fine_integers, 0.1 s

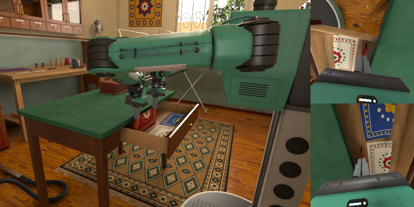R 554 -214 785, 0 12 -99, -100 -1 0, 2. L 555 7 788, 0 -13 -99, 100 0 0, 2. Base. Camera 99 804 1148, 39 -87 -29, -91 -42 4
55407,-21358,78454,-21698,21523,1299,179,55515,719,78767,21553,21555,-1340,178,0,0,0

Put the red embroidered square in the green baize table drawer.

53989,-21361,77855,-21704,21537,1296,75,54099,713,78085,21555,21548,-1348,12,-3,-1,2
